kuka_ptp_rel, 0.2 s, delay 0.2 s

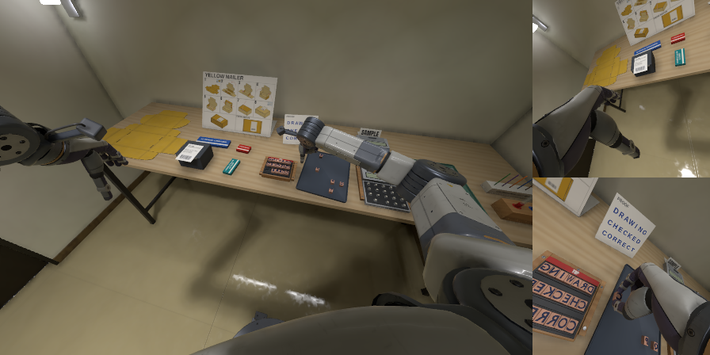R joints 63 47 -66 88 -143 81 -107, 655 -330 72, 0 0 -100, 83 -56 0, 4, tips 15 33 124, 17 60 125, 7 45 63, -10 41 57, -22 42 51. L joints 65 57 -42 121 61 -97 49, 518 260 257, 0 0 -100, -100 0 0, 96, tips 15 12 123, 21 -106 124, 4 -106 125, -13 -107 122, -28 -104 102. Torso joints 642. Base. Camera 127 -21 574, 66 -18 -73, -26 -96 0

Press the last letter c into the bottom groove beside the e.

R: PTP_REL {A1 0.80, A2 -4.95, A3 -1.65, A4 -0.42, A5 -1.43, A6 2.12, A7 2.23}
R: GRIP(0.0)
R: SET_thumb({thumb_x 1.0, thumb_y 0.6, thumb_z 0.5})
R: SET_ring({ring_x 0.4, ring_y 1.7, ring_z -0.8})
L: PTP_REL {A1 0.02, A2 -0.01, A3 0.00, A4 0.07, A5 0.00, A6 -0.05, A7 0.05}
